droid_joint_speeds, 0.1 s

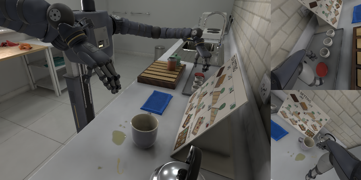R joints 34 123 -31 129 100 -45 26, 389 -412 1124, 0 0 -100, 100 0 0, 96, tips 15 -12 123, 21 106 124, 4 106 125, -13 107 122, -28 104 102. L joints 70 47 -63 70 90 -64 -29, 658 286 976, -1 0 -100, -71 71 0, 70, tips 15 -4 124, 24 -89 126, 6 -89 125, -10 -41 66, -22 -39 59. Torso joints 716. Base. Camera 681 -808 1364, -35 80 -48, 92 40 0

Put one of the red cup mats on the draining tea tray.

[-0.02, -0.02, 0.01, -0.01, -0.01, 0.00, 0.00, 0.00, 0.000, 0.000, 0.000, 0.000, 0.000, 0.000, 0.000, 0.000, 0.000, 0.000, 0.000, 0.000, 0.000, 0.000, 0.000, -0.06, -0.06, 0.01, -0.12, 0.00, 0.06, -0.10, 0.27, 0.000, 0.000, 0.000, 0.000, 0.000, 0.000, 0.000, 0.000, 0.000, 0.000, 0.000, 0.000, 0.000, 0.000, 0.000, 0.000, 0.000, 0.000, 0.00]
